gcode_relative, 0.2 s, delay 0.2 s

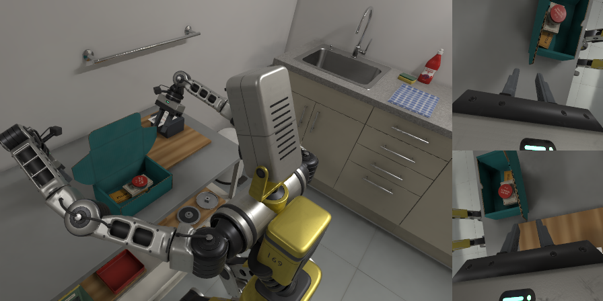R 607 -97 942, -2 56 -83, 100 4 0, 34. L 591 301 943, 2 -41 -91, -100 -4 0, 34. Base. Camera -185 549 1676, 45 -64 -63, -75 -65 13

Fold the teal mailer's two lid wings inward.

T1 G91 G1 X-0.8 Y12.6 Z-9.1
T2 G91 G1 X-0.1 Y-13.3 Z-9.2
